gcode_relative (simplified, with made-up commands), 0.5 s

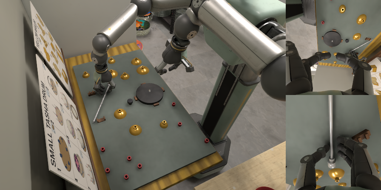R 673 -131 915, 1 -4 -100, 89 -45 3, 19, tips 0 -19 144, 23 18 146, 0 18 147, -23 18 147. L 431 94 1161, 6 -27 -96, 98 17 1, 11, tips 0 16 129, 23 -100 131, 0 -13 131, -23 -100 131. Base. Camera 731 629 1680, -23 -63 -74, -94 34 0

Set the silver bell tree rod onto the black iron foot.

T1 G91 G1 X5.5 Y8.2 Z0.4 A0.0 B-0.3 C-2.9 S10.1
T1 M100 (thumb) 0.0 1.9 -0.5
T1 M100 (index) 0.0 -1.7 -0.5
T1 M100 (middle) 0.0 -1.8 -0.5
T1 M100 (ring) 0.0 -1.8 -0.5
T2 G91 G1 X0.0 Y0.3 Z0.0 A0.0 B0.0 C0.0 S11.4
